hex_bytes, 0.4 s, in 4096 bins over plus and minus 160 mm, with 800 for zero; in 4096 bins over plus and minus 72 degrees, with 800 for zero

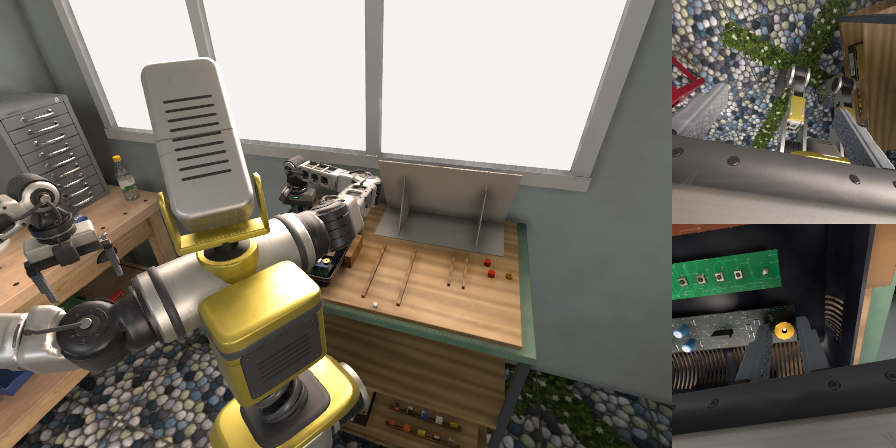R -160 714 1101, 0 100 0, -97 0 25, 27. L -540 490 556, 0 100 0, 80 0 61, 110. Base. Camera 768, -3 56 83, 100 5 0

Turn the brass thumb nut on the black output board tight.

8008008007FF7FE3B8C15800800800800800800000800800800
